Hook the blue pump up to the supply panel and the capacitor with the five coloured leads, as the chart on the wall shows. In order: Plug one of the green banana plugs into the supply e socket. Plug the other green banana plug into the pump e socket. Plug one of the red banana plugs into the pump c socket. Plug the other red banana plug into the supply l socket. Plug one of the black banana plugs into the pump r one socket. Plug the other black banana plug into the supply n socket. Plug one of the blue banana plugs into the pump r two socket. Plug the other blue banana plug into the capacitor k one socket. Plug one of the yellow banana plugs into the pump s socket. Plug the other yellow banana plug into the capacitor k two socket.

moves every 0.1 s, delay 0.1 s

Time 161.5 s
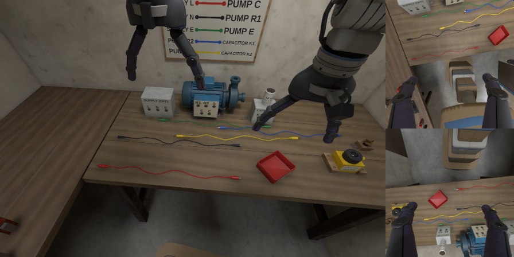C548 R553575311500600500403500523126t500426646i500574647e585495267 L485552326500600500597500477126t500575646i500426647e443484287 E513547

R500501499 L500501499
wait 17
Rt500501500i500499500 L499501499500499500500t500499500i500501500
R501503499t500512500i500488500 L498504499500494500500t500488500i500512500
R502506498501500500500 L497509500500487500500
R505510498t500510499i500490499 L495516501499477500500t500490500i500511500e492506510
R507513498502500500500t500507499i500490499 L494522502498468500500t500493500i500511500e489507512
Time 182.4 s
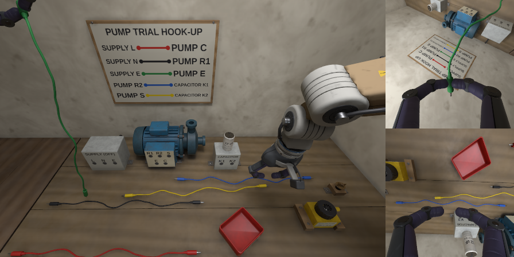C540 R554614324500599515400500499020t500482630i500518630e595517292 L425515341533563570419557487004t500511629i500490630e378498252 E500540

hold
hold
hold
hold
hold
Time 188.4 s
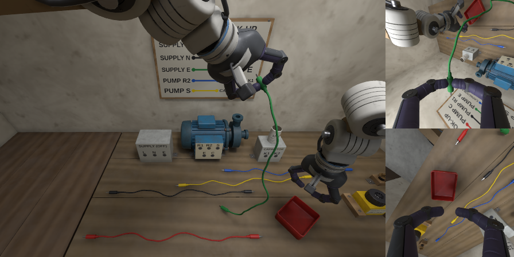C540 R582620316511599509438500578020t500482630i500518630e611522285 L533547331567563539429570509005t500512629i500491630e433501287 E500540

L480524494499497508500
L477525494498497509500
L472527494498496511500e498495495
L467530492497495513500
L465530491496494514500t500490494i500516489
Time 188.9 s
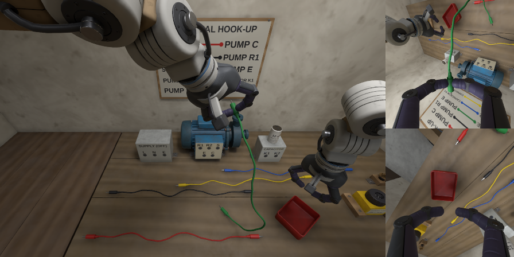C540 R582619316511599509438500578020t500482630i500518630e611522285 L519561328552575541417556502005t500512629i500491630e430499286 E500540

L463532491496494514500t500488493i500519486
L463532491495494514500t500486491i500521483
L463532491495494514500t500485490i500524481
L464530492495494513500t500483488i500526478e502500501
L463532491494493512500e501502502
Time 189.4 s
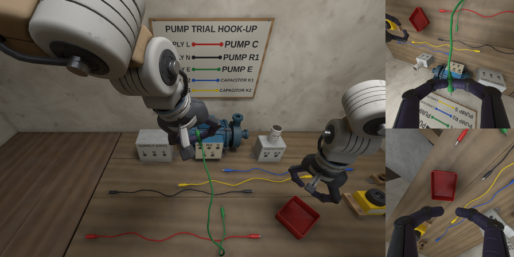C540 R582620316511599509438500578020t500482630i500518630e611522285 L497581323524590537406531487004t500511629i500490630e430500286 E500540

L463532491493493510500e498506505
L462532492493493509500t500484489e496509507
L462531492494492508500t500487492i500522484
L460533492494492508500t500488492i500521484
L459534492493492507500t500491495i500516489
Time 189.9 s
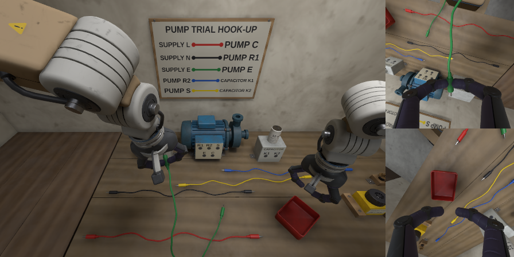C540 R582620316511599509438500578020t500482630i500518630e611522285 L478596319507595529405515472004t500511629i500490630e426504290 E500540

L459534492493492505500t500492496i500515490
L459534492494491504500e482517508
L459534492494491504500e483517507
L464530492494492504500
L469525493495493503500
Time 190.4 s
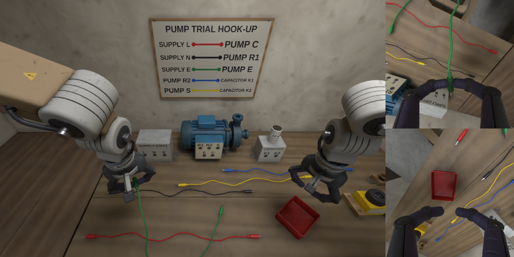C540 R582620316511599509438500578020t500482630i500518630e611522285 L454616315495599516411502455005t500512630i500490630e417514294 E500540

L477519495497495502500
L486511497498497501500
L494505498
hold
L500501499
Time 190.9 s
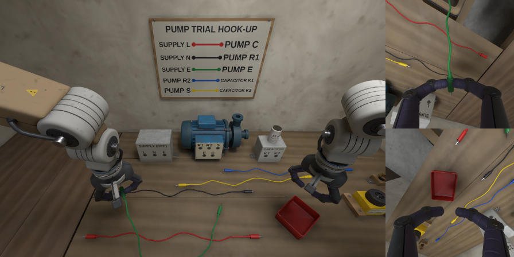C540 R582620316512599509438500578020t500482630i500518630e611522285 L449620314493599513413500452005t500512630i500490630e413518295 E500540

hold
hold
hold
hold
B505502500
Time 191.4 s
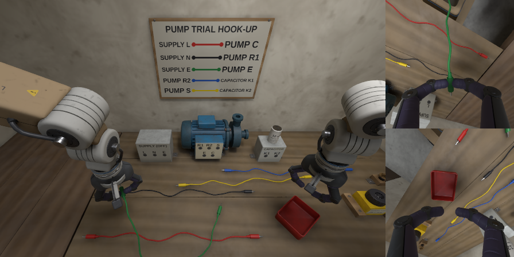C540 R582620316512599509438500578020t500482630i500518630e611522285 L449620314493599513413500452005t500512630i500490630e413518295 E500540

B514504500
B523506500
B530509500
B534511500
B535510500
